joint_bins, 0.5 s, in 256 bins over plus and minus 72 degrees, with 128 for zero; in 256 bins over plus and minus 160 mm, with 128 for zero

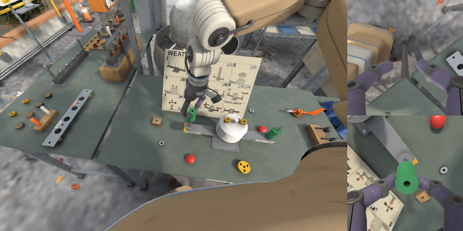R joints 115 27 -119 112 -65 15 62, 364 -215 177, -1 1 -100, -35 94 1, 24, tips 0 -19 145, 0 22 146. L joints 146 58 -137 117 -81 25 -20, 317 414 265, 0 0 -100, 94 34 0, 33, tips 0 25 146, 0 -24 146. Torso joints 598. Base. Camera 85 -26 599, 55 -22 -81, -37 -93 0

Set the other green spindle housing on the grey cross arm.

116 125 120 123 137 116 126 20 128 128 128 128 128 128 128 128 128 128 128 128 128 66 128 128 128 128 128 128 128 128 128 128
